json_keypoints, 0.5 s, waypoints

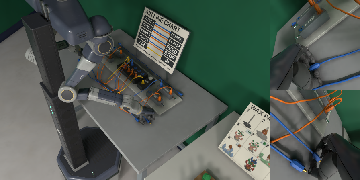R 240 -401 849, 1 -31 -95, 100 0 1, 8, tips 18 30 107, 18 62 108, 7 44 67, -10 41 60, -21 41 54. L 239 308 848, 0 0 -100, -100 -1 0, 11, tips 17 -28 107, 18 -63 108, 7 -44 67, -10 -41 60, -21 -41 54. Base. Camera -377 -1048 1980, 45 56 -70, 79 -61 1
{"right": {"points": [239.6, -364.0, 963.3, 226.2, -401.0, 849.1, 254.6, -400.9, 849.2], "thumb": [17.6, 29.7, 106.8], "index": [18.2, 62.2, 107.9], "middle": [6.7, 43.9, 67.0], "ring": [-9.6, 41.2, 60.2], "little": [-21.1, 40.6, 54.4]}, "left": {"points": [239.3, 307.5, 967.8, 223.9, 307.7, 847.8, 254.8, 307.9, 847.8], "thumb": [17.3, -28.0, 107.0], "index": [18.4, -63.3, 107.9], "middle": [6.6, -44.4, 67.5], "ring": [-10.1, -41.4, 59.9], "little": [-21.2, -40.7, 54.1]}, "base": [0.0, 0.0, 0.000]}

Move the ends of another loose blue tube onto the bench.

{"right": {"points": [241.6, -363.8, 989.7, 228.0, -400.9, 875.4, 256.6, -400.8, 875.6], "thumb": [17.6, 29.5, 106.8], "index": [18.1, 62.3, 107.9], "middle": [6.7, 43.9, 73.0], "ring": [-9.7, 41.2, 65.0], "little": [-21.1, 40.6, 57.4]}, "left": {"points": [240.2, 308.0, 990.5, 224.9, 308.1, 870.5, 255.7, 308.3, 870.5], "thumb": [17.3, -28.2, 107.1], "index": [17.4, -64.9, 107.7], "middle": [6.6, -43.1, 73.6], "ring": [-10.0, -40.3, 66.1], "little": [-21.4, -39.8, 57.7]}, "base": [-0.2, -0.1, 0.000]}
